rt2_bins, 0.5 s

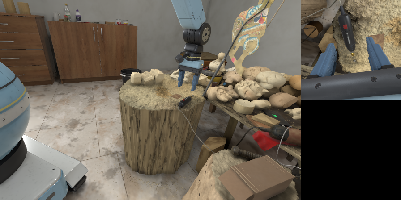R 735 558 576, -1 0 -100, -96 26 1, 58. Camera 824 -108 818, -33 83 -45, 92 40 6

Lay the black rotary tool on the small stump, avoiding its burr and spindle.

0 132 128 107 128 128 130 106
